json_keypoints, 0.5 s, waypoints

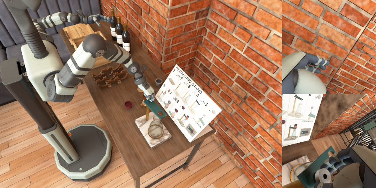R 486 -334 273, 2 -2 -100, 33 -95 2, 20, tips 11 21 104, 20 53 105, 6 54 105, -8 36 47. L 485 271 421, 44 -88 -18, -90 -44 -2, 81, tips 13 10 103, 18 -89 104, 3 -89 105, -11 -90 102. Base. Camera 127 -876 1112, 31 54 -78, 87 -48 1
{"right": {"points": [484.3, -332.1, 392.7, 479.6, -315.3, 272.3, 492.6, -353.2, 273.1], "thumb": [11.5, 20.7, 104.3], "index": [19.9, 53.1, 105.3], "middle": [5.5, 53.8, 105.0], "ring": [-8.3, 36.1, 46.9]}, "left": {"points": [432.2, 376.8, 442.6, 440.0, 248.9, 420.2, 530.1, 293.6, 421.9], "thumb": [12.6, 10.3, 103.3], "index": [17.8, -89.0, 104.3], "middle": [3.4, -89.5, 105.3], "ring": [-10.6, -90.1, 102.1]}, "base": [0.0, 0.0, 0.000]}

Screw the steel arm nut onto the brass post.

{"right": {"points": [480.5, -331.2, 392.2, 491.8, -323.0, 272.4, 474.5, -341.7, 272.2], "thumb": [14.4, 36.2, 100.4], "index": [18.9, 45.1, 102.9], "middle": [5.2, 46.9, 102.3], "ring": [-8.3, 36.2, 46.8]}, "left": {"points": [432.4, 376.3, 442.5, 440.1, 248.4, 420.3, 530.2, 293.0, 421.9]}, "base": [-0.1, 0.0, 0.000]}
